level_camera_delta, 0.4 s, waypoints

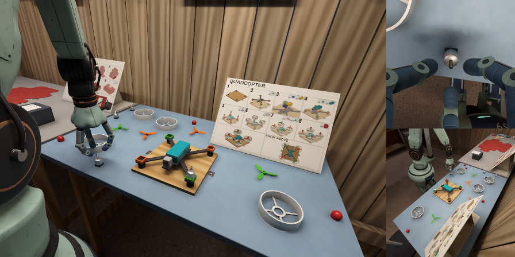R -295 335 492, 0 100 1, 72 0 -69, 34, tips 0 -25 147, 22 12 146, -21 13 147. Base. Camera 406, 3 45 90, 100 -7 0

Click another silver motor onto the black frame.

R500544500500500501501i501500500m500500499 B500500500
